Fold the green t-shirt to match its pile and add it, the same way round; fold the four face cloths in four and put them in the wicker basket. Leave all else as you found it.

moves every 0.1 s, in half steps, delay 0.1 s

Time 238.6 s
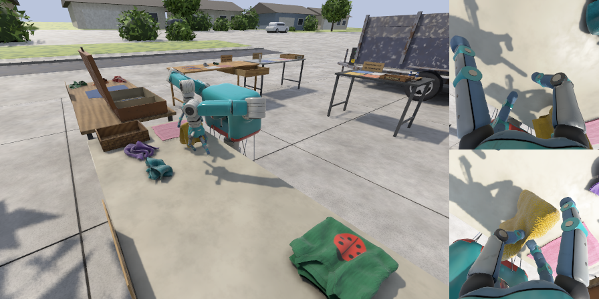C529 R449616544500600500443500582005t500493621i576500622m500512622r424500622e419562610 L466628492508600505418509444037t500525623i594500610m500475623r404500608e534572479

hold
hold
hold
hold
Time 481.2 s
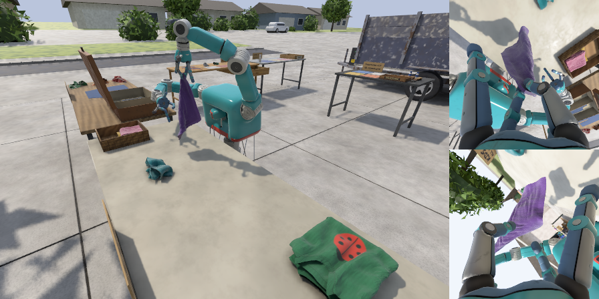C529 R413603569556517419583497556040t500473623i596500609m500526623r403500608e385592685 L448546531490599514423501436000t500508626i583500619m500496627r424500622e517528522

hold
hold
hold
hold
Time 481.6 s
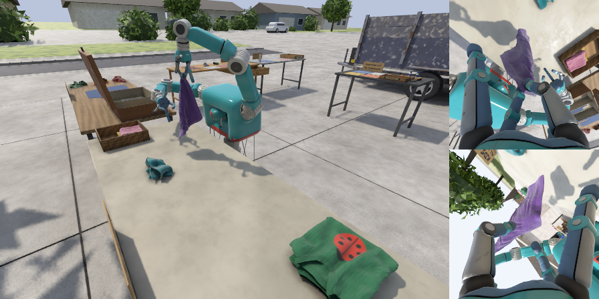C529 R413603569556517419583497556040t500473623i596500609m500526623r403500608e385592684 L448546531490599514423501436000t500508626i583500619m500496627r424500622e517528522

hold
hold
hold
hold
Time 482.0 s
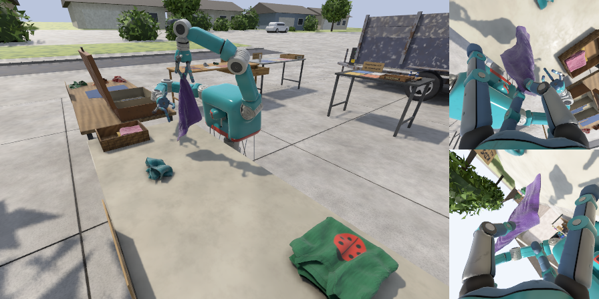C529 R413603569556517419583497556040t500473623i596500609m500526623r403500608e385592684 L448546531490598514423501436000t500508626i583500619m500496627r424500622e517528522

hold
hold
hold
hold
